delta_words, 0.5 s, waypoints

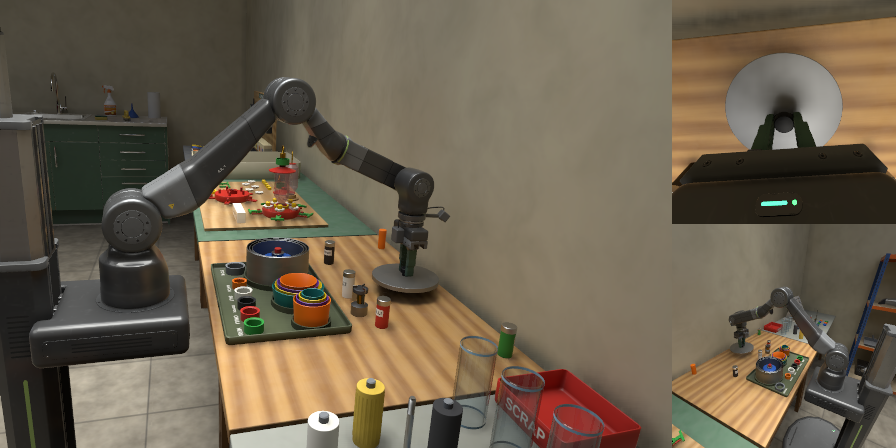R 211 470 1237, 0 100 0, 30 0 -95, 27. Base. Camera 533, 2 28 96, 100 -6 0

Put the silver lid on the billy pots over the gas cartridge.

R left 90 up 73 away 7 tipaway 0 close 27 B500500500
